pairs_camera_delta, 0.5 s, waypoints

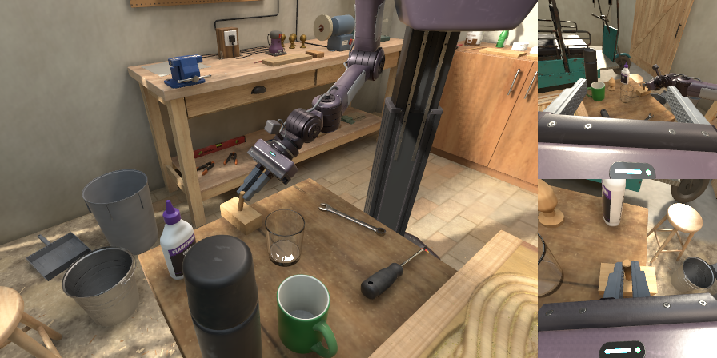R -54 32 688, -65 76 -6, -69 -56 45, 10. L 481 -174 438, -99 15 -1, -9 -56 82, 110. Camera 486, -2 -84 -55

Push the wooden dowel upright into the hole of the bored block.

R: position x=-6 y=-2 z=+7 rotation rx=-5.6 ry=-6.4 rz=-12.9 grip=-10 | L: position x=+0 y=+0 z=+0 rotation rx=-0.1 ry=+0.0 rz=-0.1
